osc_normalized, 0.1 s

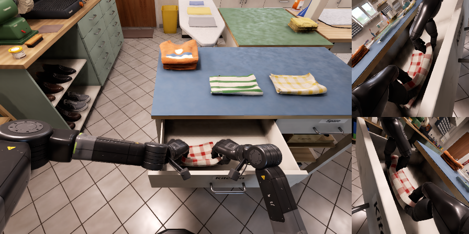R 417 -172 761, 6 5 -100, 79 61 8, 3, tips 18 39 124, 21 58 126, 4 56 125, -13 54 122, -28 56 109. L 418 -21 760, 6 -4 -100, -79 61 -7, 5, tips 18 -39 124, 22 -59 126, 4 -57 125, -13 -56 122, -28 -56 109. Base. Head 0 46. Camera 90 -1 1386, 67 0 -74, 0 -100 0

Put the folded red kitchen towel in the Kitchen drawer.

[-0.001, -0.001, 0.005, 0.000, 0.000, 0.000, 0.32, -0.003, -0.019, 0.001, 0.002, 0.005, -0.007, 0.000, 0.000, 0.000, 0.000, 0.000, 0.000, 0.000, 0.000, 0.000, 0.000, 0.000, 0.000, 0.000, 0.000, 0.000, 0.32, -0.005, 0.019, 0.000, -0.003, -0.010, -0.003, 0.002, -0.016, 0.002, 0.006, -0.002, 0.001, 0.006, -0.006, 0.000, 0.000, 0.000, 0.000, 0.000, 0.000]
